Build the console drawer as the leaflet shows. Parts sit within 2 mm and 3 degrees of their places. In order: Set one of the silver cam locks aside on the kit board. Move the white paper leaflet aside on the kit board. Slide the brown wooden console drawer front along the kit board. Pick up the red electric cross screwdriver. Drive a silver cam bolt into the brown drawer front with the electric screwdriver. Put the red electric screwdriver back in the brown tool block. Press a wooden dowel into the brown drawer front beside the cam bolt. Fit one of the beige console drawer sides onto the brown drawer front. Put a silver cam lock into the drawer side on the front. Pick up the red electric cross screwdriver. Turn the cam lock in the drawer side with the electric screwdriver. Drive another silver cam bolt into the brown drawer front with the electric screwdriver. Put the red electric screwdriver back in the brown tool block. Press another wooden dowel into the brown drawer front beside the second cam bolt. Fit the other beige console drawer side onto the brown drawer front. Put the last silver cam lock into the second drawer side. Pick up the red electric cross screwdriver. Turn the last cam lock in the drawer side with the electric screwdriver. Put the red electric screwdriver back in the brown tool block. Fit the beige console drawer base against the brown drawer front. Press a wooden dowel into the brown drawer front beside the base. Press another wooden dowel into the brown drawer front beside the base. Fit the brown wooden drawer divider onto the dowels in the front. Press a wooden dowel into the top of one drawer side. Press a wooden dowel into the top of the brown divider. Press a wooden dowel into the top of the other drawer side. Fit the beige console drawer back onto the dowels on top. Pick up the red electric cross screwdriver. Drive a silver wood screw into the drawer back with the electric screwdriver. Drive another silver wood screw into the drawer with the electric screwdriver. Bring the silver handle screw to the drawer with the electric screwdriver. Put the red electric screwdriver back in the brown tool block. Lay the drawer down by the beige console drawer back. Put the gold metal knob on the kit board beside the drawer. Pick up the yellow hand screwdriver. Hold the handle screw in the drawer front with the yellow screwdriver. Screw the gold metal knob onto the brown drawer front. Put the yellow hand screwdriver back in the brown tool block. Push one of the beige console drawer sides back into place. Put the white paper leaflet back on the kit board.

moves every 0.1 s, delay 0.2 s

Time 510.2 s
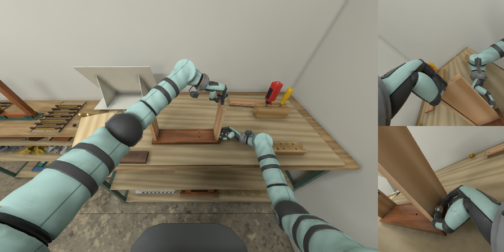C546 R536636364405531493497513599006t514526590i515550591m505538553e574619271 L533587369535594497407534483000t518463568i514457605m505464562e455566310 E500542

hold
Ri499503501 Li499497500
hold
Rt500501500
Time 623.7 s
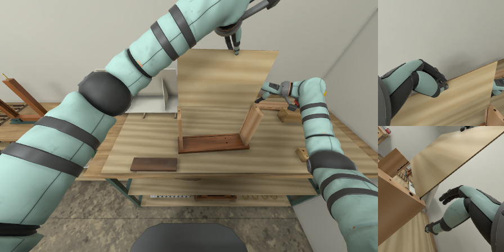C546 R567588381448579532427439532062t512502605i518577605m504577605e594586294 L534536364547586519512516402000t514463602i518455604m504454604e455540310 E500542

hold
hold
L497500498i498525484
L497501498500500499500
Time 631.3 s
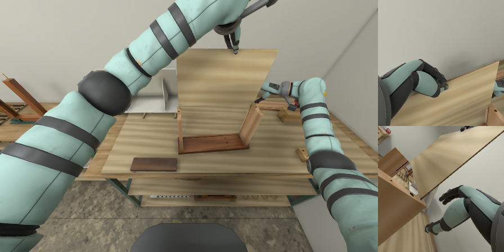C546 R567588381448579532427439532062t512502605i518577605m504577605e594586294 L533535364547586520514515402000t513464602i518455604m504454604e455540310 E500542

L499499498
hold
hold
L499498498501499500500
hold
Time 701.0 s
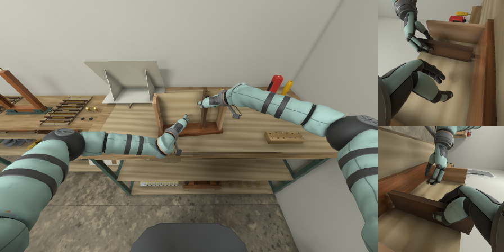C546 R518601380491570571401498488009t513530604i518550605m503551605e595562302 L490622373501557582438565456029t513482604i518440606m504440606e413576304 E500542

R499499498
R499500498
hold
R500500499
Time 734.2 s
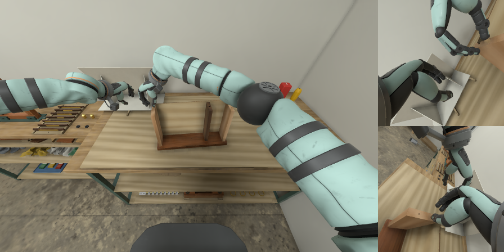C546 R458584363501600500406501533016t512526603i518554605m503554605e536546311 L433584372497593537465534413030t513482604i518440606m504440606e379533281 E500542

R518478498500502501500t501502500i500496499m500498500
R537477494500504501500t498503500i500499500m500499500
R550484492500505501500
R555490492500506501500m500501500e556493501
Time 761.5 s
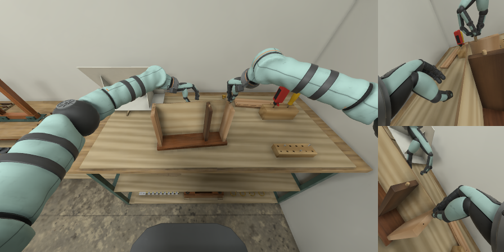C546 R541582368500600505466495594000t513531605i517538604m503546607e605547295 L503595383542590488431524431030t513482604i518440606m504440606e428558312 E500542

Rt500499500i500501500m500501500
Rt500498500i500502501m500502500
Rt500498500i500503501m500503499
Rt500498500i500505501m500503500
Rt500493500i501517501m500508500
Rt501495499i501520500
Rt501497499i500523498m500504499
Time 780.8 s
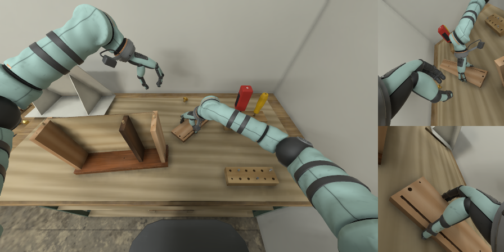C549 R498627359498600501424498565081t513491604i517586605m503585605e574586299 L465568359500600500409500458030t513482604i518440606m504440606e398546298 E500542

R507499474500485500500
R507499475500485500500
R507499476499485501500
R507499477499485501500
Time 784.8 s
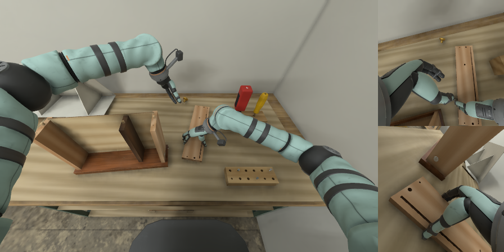C549 R504627335498600500402498518081t513492604i518586605m503585605e589588293 L487586360552576461530441425041t513488604i518434606m504434606e416537306 E500542

L507505498492484499500
L507505498492484499500
L507506498492484499500
L507506498492484499500
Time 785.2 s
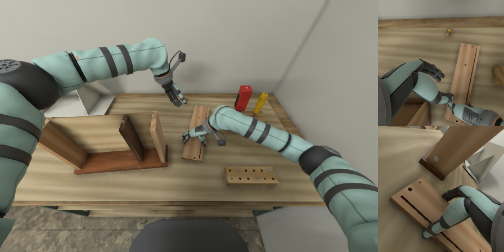C549 R504627335498600500402498518081t513492604i518586605m503585605e589588293 L491589360563570467548432445041t513488604i518434606m504434606e421537307 E500542

L507505498492484499500
L507505498493484499500
L507505498493484499500
R500498499500500500500 L507505498492485499500
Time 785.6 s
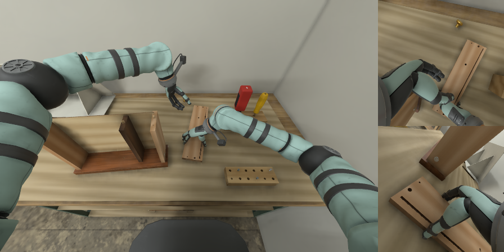C549 R504627335498600500402498518081t512493604i518586605m504585605e589588293 L494592360571566476558425467041t513488604i518434606m504434606e425537308 E500542

L506504498493487500500
L504503498495490500500
Rt501533502m500484500
L500499499
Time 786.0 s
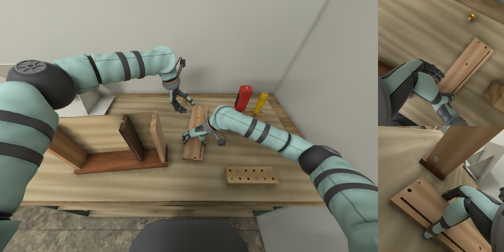C549 R504627335498600500402498518081t511493604i519586605m504586605e589587293 L497595360576563483562423485041t513488604i518434606m504434606e427538309 E500542

L500498499500499500500
Rt502533502
hold
hold
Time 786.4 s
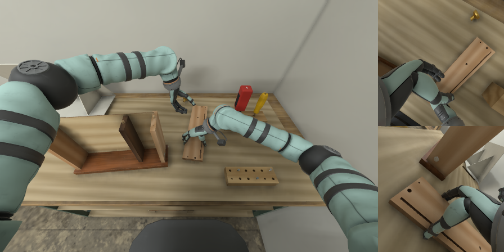C549 R504627335498600500402498518081t511493604i519586605m504586605e589587293 L498595360576563485562422488041t513488604i518434606m504434606e428538309 E500542

Rt503534502i499482503m499484500
L499499498
L499498497
Rt504534502
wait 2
B497499500
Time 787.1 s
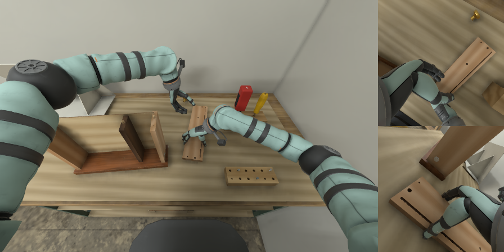C549 R504627335498600500402498517081t511493604i518586605m504586605e589587293 L497595359576563485562422488041t513488604i518434606m504434606e428538309 E500542

B486498500
R501498497 B472496500
B460495500
Rt507533502i499482503m501483500 L501494491 B450493500
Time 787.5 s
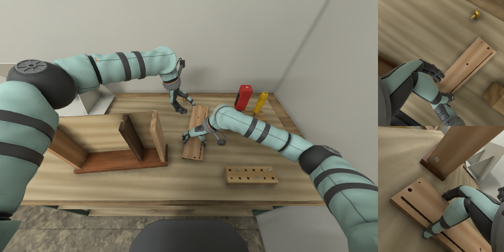C550 R504627334498600499402498517081t511493604i518587605m503586605e590587288 L498596358576563484562422489041t513488604i518434606m504434606e428537303 E500542

B443492500
B442492500
B445492500
Rt500533502 B452493501
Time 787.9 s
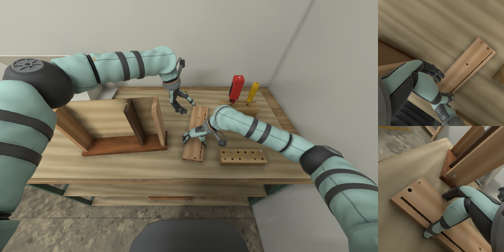C549 R504627334498600500401498517081t513493604i518587605m503586605e590587292 L497594358576563485562422488041t513488604i518434606m504434606e427537308 E500542

B462495501
B475497500
B489498500
hold
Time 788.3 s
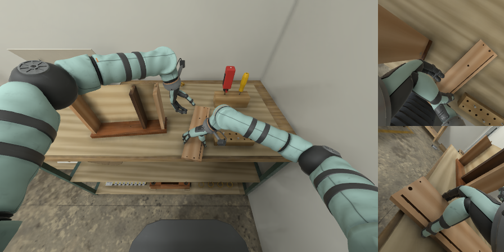C549 R504627336498600500402498517081t515493604i517587605m503586606e588588295 L497595360576563485562422488041t513488604i518434606m504434606e428538311 E500542

Rt499533502i500482503
hold
hold
Rt496534502i500483503
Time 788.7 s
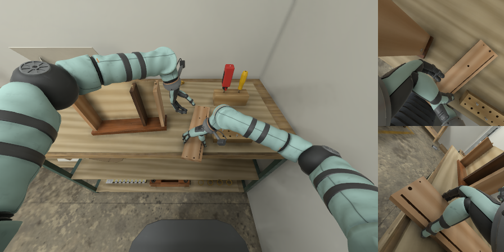C549 R504628336498600500402498517081t515492604i517586605m503585606e589587293 L497595360576563485562422488041t513488604i518434606m504434606e428538309 E500542

R500498497500500501500
hold
hold
hold
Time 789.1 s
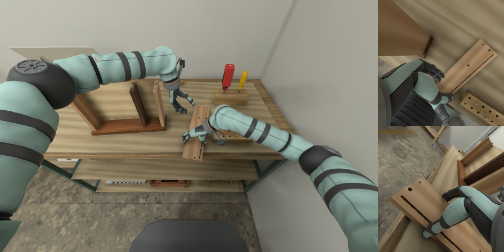C549 R504627335498600500402498518081t513493604i518586605m503585606e589588293 L497595359576563485562422488041t513488604i518434606m504434606e428538309 E500542

R500496498501500503500
R502494498501500507500
R503493498502500511500
R504492498503500514500t501534502
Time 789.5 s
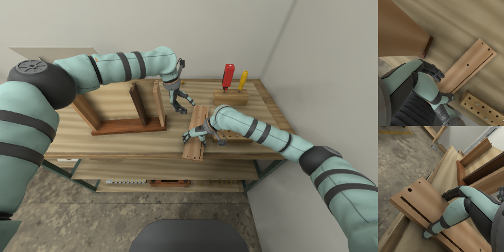C549 R504627335496600500402496518081t512493604i518586605m503585606e590588292 L497595359576563485562422488041t513488604i518434606m504434606e428538308 E500542

R505492498503500516500
R505491498503500517500 L500500498
R505491498504500517500 L500511498501500502500
R506492498504500517500 L500523499501500503500
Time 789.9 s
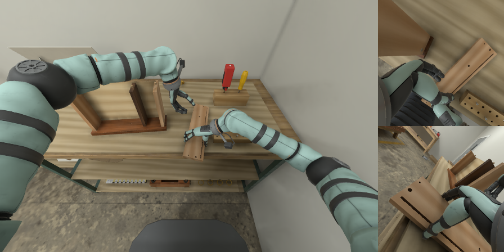C549 R505624335476597503404476517081t512493604i518586605m504585606e594593286 L497595359576563485562422488041t513488604i518434606m504434606e428538309 E500542

R506494498503500516500 L501531499501499504500
R505495498502500514500 L502534498501499505500
R504496498502500511500 L501528498501500504500
R503497498502500508500 L500520498
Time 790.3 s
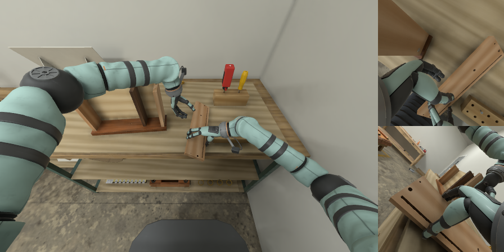C549 R507621335452588508414452515081t512493604i518586605m504585606e597601276 L498604359574566486565425488041t513488604i518434606m504434606e430542310 E500542

R501497498501500505500 L500509498501500501500
hold
R499498499
hold
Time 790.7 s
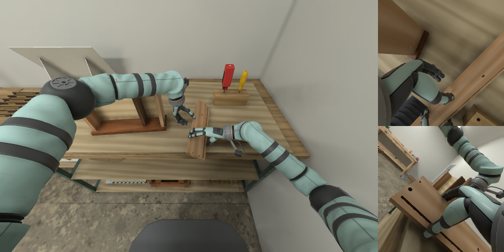C549 R509620334441580510421441514081t512493604i518586605m504585606e596606271 L498614359571569486568428487041t513488604i518434606m504434606e432547310 E500542

hold
hold
R499498500
R498498500
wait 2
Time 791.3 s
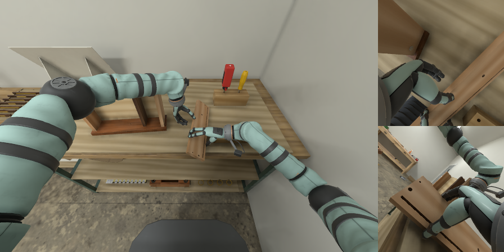C549 R508620335441580510421441514081t512493604i518586605m504585606e596606271 L498614359571569487568428487041t513488604i518434606m504434606e432547310 E500542

hold
L506502498498498501500t500496500i500503500m500502500
L512506497497497501500t501486498i500509499m500505499
L514507496t500494499i500504499m500502499
L513507496t500501500i500499500m500501500
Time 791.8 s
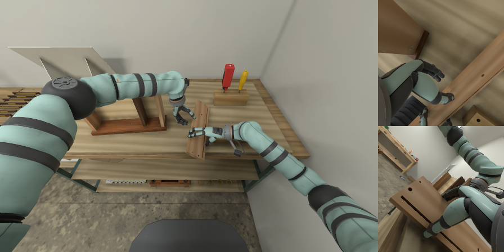C549 R508620335441580510421441514081t512493604i518586605m504585606e596606272 L500615359570570486569428489038t513486604i518435606m504434606e436548310 E500542

L510506497t499506501
L508505497
L504502497
hold
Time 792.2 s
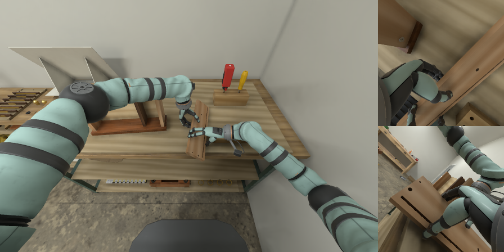C549 R508620335441580510421441514081t512493604i518586605m504585606e596606272 L505619358570570486569428491034t513484604i518437605m504436605e440551310 E500542

Rt502534502
hold
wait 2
Lt500494500i500505500m500505500
hold
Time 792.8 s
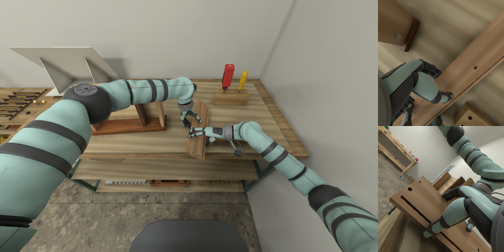C549 R508620335441580510421441514081t513493604i518586605m504585606e596606272 L506619358570570487569428491036t513485604i518436605m504436605e441551310 E500542

Li500506500m500505500
Lt500495500i500506500m500505500
Lt500496500i500506500m500505500
Lt500496500i500506500m500505500
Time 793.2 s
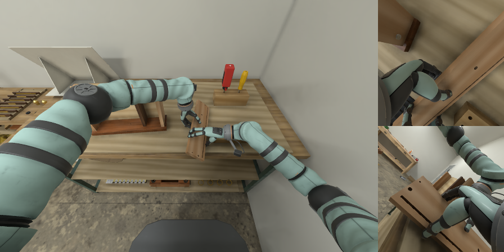C549 R508620335441580510421441514081t513493604i518586605m504585606e596606272 L506619358570570487569428491025t513479604i518442606m504442605e441551310 E500542

Lt500496500i500506500m500506500
Lt500496500i500506500m500506500
Lt500496500i500506500m500506500
Lt500501500i500501500
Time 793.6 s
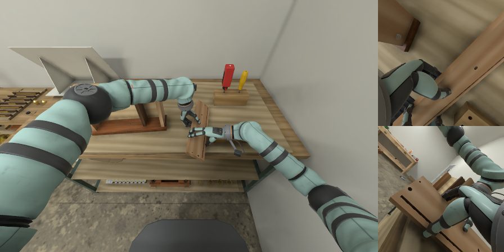C549 R508620335441580510421441514081t513493604i518586605m504585606e596606272 L506619358570570487569428491013t513475605i518449606m504449606e441551310 E500542

Lt501485495i499510496m500505497
Rt499534502 Lt503471487i499519491m500509495
Lt505461478i499525486m500512492
Lt505463479m500512493
Li501525486m501513493
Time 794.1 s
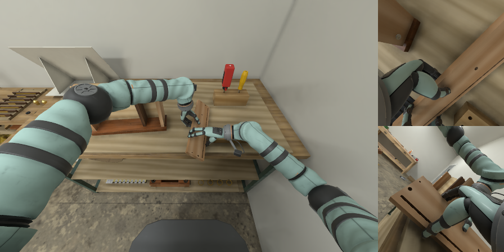C549 R508620335441580510421441514081t514493604i518586605m504585606e596606272 L506619358570570487569428491009t512473604i515452605m504451605e441551310 E500542

hold
hold
hold
Rt500525503i499488503m500488500
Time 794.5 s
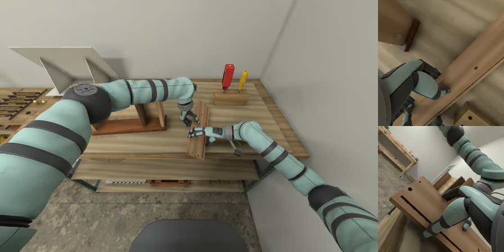C549 R508620335441580510421441514081t513493604i518586605m504585606e596606272 L506619358570570487569428491008t513472604i518452605m505451605e441551310 E500542

Rt500508502i500496501m500496500
Rt500499500i501500500m500501500
R500499499t500499500i500501500
Rt500499500i500503499m500503500
Rt500498500i500504499m500503500
Rt500495498i500506497m500506498
